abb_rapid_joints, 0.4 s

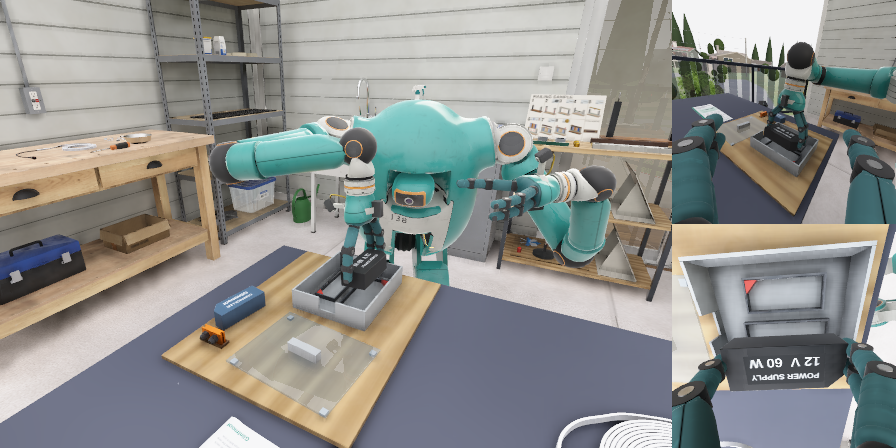R joints 95 64 -54 122 -91 96 103, 443 -138 91, 7 6 -100, -91 41 -4, 118, tips 0 -67 146, 12 68 147, -12 68 147. L joints 41 36 13 132 -79 68 -114, 413 86 231, 19 -98 -7, -98 -20 5, 126, tips 0 75 145, 12 -74 147, -12 -74 147. Torso joints 386. Camera 1139 -125 454, -92 -9 -37, -9 100 0
T_ROB_R: MoveAbsJ [95.2,64.1,-53.5,122.0,-90.6,95.7,102.5], vmax, fine, tool0;
T_ROB_R: g_MoveTo 117.8;
T_ROB_R: Set_thumb [0.0,-67.3,146.0];
T_ROB_R: Set_index [11.5,67.6,147.1];
T_ROB_R: Set_middle [-11.5,67.5,147.2];
T_ROB_L: MoveAbsJ [40.9,35.6,12.9,132.1,-78.6,67.7,-114.1], vmax, fine, tool0;
T_ROB_L: g_MoveTo 126.1;
T_ROB_L: Set_thumb [0.0,75.2,145.4];
T_ROB_L: Set_index [11.5,-74.1,146.5];
T_ROB_L: Set_middle [-11.5,-74.1,146.5];
Set_torso [386.3];

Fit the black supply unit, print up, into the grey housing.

T_ROB_R: MoveAbsJ [92.7,63.8,-54.6,122.0,-93.3,93.8,101.4], vmax, fine, tool0;
T_ROB_R: g_MoveTo 102.8;
T_ROB_R: Set_thumb [0.0,-27.0,147.4];
T_ROB_R: Set_index [11.5,34.3,150.2];
T_ROB_R: Set_middle [-11.5,34.2,150.2];
